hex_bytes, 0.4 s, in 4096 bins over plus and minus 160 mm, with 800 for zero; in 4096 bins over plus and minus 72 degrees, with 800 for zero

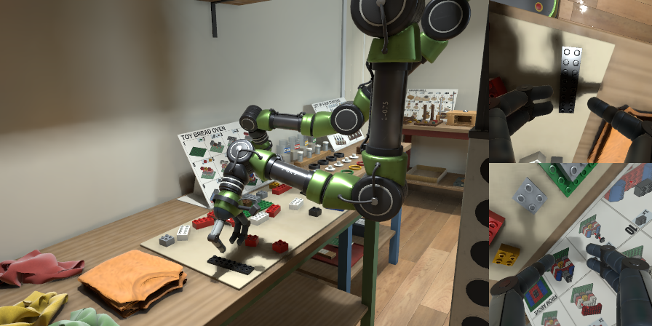R 6 422 1436, -35 90 26, -93 -30 -19, 44, tips 0 -31 145, 12 30 147, -12 30 147. L -58 457 874, -3 100 -5, -54 -6 -84, 42, tips 0 30 129, 12 -29 131, -12 -29 130. Base. Camera 1317, -1 26 97, 100 4 0

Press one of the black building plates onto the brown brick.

8077F5828800800800A618008008008008008008008008007FD7F582B800800800AB5800800800800800800800800800800800800
